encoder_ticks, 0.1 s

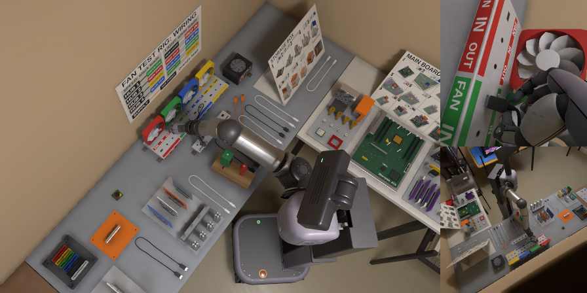R joints 110 29 -22 83 -26 29 -21, 509 -508 857, 10 -57 -81, 99 17 1, 9, tips 15 24 91, 14 55 91, 5 36 63, -8 34 56. Torso joints 825. Base. Camera 418 209 2443, -6 -36 -93, -100 5 5
3302,2381,1792,2993,1747,2379,1805,9,15,24,91,14,55,91,5,36,63,-8,34,56,825,0,0,2048

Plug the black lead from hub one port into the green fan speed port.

3317,2412,1807,2984,1674,2363,1818,9,15,24,90,14,55,91,5,36,62,-8,34,56,825,0,0,2048
